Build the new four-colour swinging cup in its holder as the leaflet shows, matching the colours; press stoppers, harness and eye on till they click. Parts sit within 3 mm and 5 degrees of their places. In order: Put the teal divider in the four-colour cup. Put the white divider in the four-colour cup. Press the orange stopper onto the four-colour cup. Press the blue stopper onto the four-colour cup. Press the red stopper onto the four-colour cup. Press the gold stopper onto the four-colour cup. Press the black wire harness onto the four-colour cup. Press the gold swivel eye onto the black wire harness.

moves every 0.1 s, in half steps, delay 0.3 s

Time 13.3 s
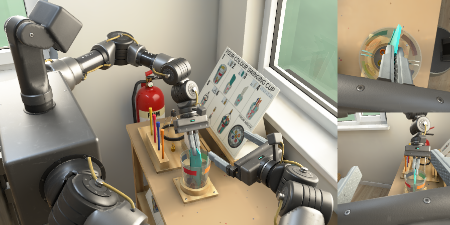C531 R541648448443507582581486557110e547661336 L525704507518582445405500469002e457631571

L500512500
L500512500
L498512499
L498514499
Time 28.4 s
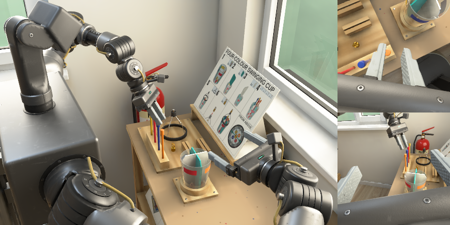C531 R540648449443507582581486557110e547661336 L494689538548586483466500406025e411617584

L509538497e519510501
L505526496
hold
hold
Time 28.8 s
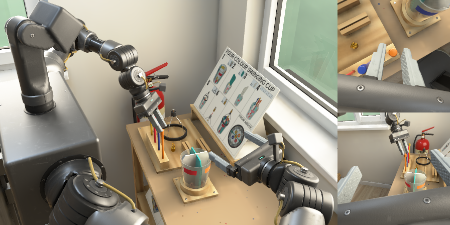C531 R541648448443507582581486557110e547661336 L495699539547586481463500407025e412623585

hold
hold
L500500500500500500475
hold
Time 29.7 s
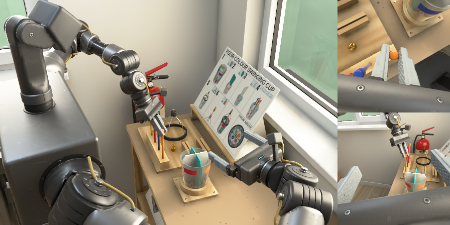C531 R541648448443507582581486557110e547661336 L496703539547586481463500407013e414623585

L500464500
L500434500
L500408500500496500500
L500394500502490501500
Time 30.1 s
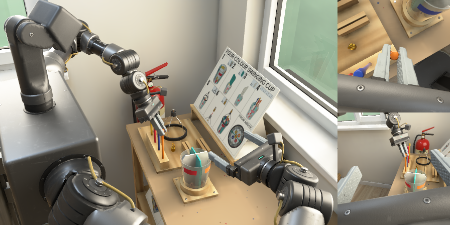C531 R541648448443507582581486557110e547661336 L496702539547586481463500407012e414623585

L502388501502486501500e495436489
L504386498500484500500e501432484
L511390491500482500500e509430482
L523398479500480500500e536428476
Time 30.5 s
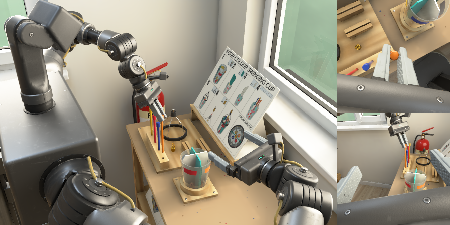C531 R541648448443507582581486557110e547661336 L496684539548586483466500406012e412616584

L545420461500478500500e569424469
L565446442499478502500e598426462
L577476428500480500500e619436452
L582496425500482500500e624450443
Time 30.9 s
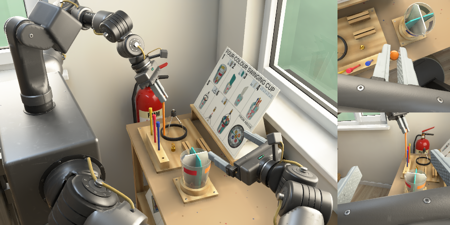C531 R540648449443507582581486557110e547661336 L499664537550586489478500402012e413603581

L580508423500484500500
L579508425500484500500
L574508429501484498500
L568508435501486498500
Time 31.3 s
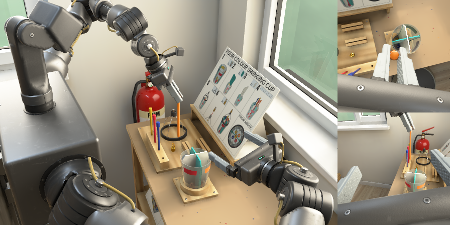C531 R541648448443507582581486557110e547661336 L513660524550586496491500400012e434590572

L553508449499490497500
L538504465498494499500
L518502483498496499500
L503500495500498500500
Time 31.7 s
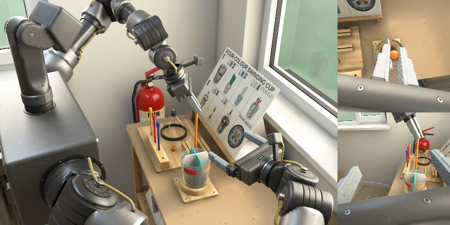C531 R541648448443507582581486557110e547661336 L527662510550586501501500400012e456586559

L497500501
hold
hold
L499522502
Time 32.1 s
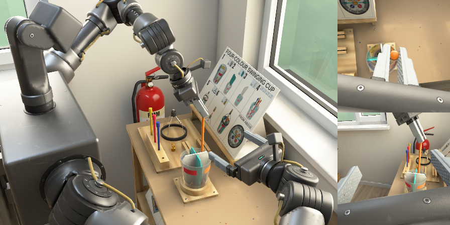C531 R541648449443507582581486557110e547661336 L531662507551586502504500400012e462586554

L498552503e516528506
L498586503e526548508
L499602502
L499610502
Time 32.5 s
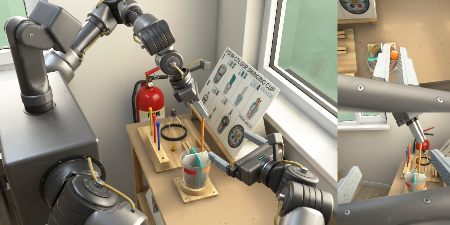C531 R541648448443507582581486557110e547661336 L530664507551586502504500400012e462586554

L500606500
L500588500
L498564499
L498540499
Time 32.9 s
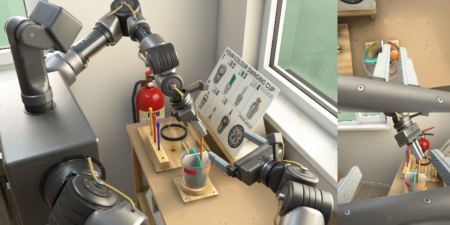C531 R541648448443507582581486557110e547661336 L530683508551586502503500400012e468597556

L498530499
L500526500
L500526500e504516501
L500526500e506514499
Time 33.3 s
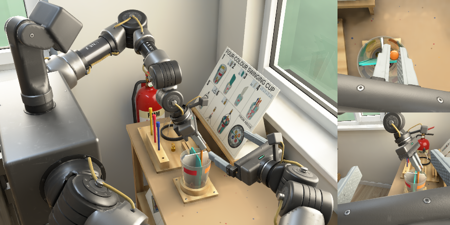C531 R541648448443507582581486557110e547661336 L530695508551586502504500400012e472609557

L499526502
L499526502
L499526502
L499526502
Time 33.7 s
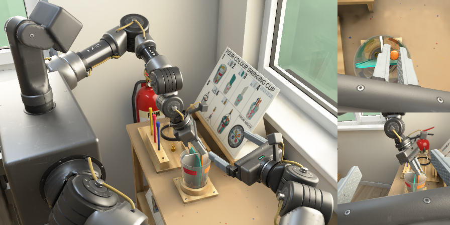C531 R541648448443507582581486557110e547661336 L530700508551586502503500400012e473612557

hold
L501516503
L501504503
L501500503
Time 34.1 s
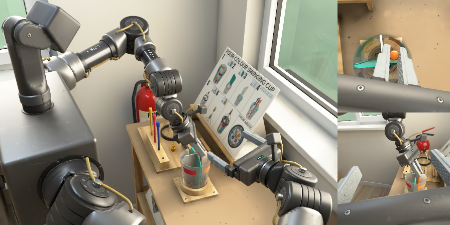C531 R540648448443507582581486557110e547661336 L530702507552586502504500400012e473614557

L499500502
hold
hold
hold
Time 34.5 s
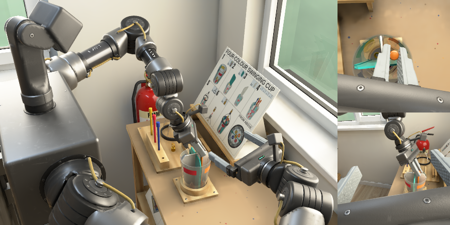C531 R541648448443507582581486557110e547661336 L531702508551586502504500400012e473614557

L499500502501500503510
L499500502501500503508
hold
L500498500500500500500
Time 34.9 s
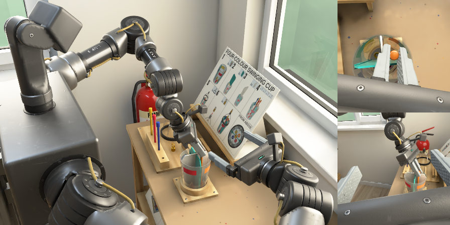C531 R541648448443507582581486557110e547661336 L530702508551586502503500400012e473614557

L501490498
L500464500
L495440504
L482426517500502500500
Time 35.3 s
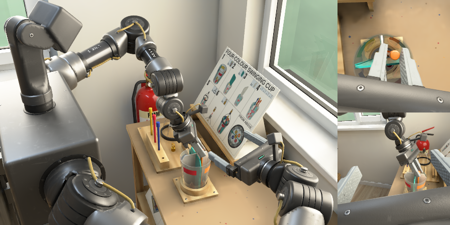C531 R541648448443507582581486557110e547661336 L530701508551586502504500400020e473614557

L465434534500506500500e441450535
L444460559500508500500
L427486577500510500500
L418502587500512500500
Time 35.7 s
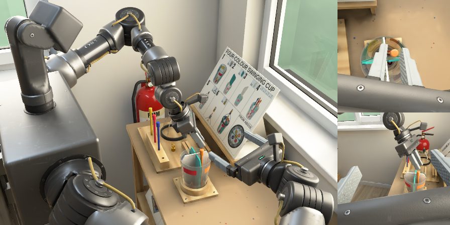C531 R541648448443507582581486557110e547661336 L528691509551586502503500400020e470607558

L417504589500512500500
L418502587500512500500
L418502583500512500500e351534554
L421502582500512500500e351532540
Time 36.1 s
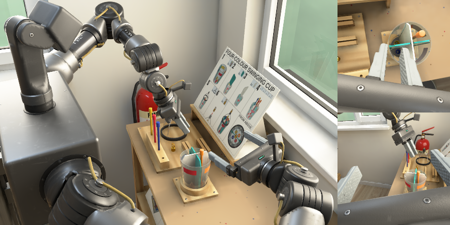C531 R541648449443507582581486557110e547661336 L515687524551586498496500400020e451605571

L421502582500512500500e350534527
L423502583500512500500
L431514574500510500500
L461536551500508500500
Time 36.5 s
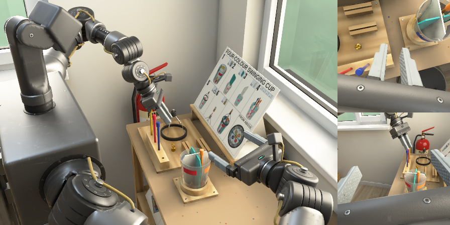C531 R541648448443507582581486557110e547661336 L500688540551586494488500401020e423612582

L491554525
L510556507
L514548500
L514540497
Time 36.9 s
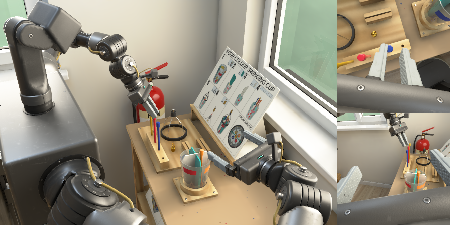C531 R540648449443507582581486557110e547661336 L489692552551586490481500402020e399620584

L507532497
L503518499
hold
hold
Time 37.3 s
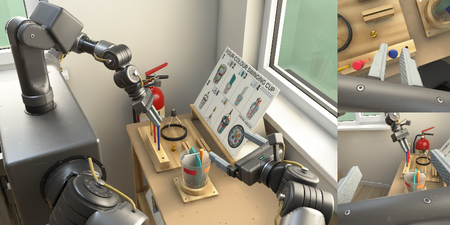C531 R541648448443507582581486557110e547661336 L491701552550586490481500402020e402624585

hold
hold
L500498500500500500480
hold
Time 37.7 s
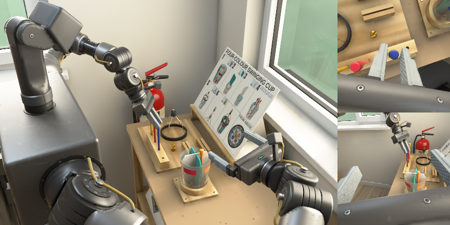C531 R541648448443507582581486557110e547661336 L492703552551586490481500402020e403625585

L500500500
hold
hold
L500478500
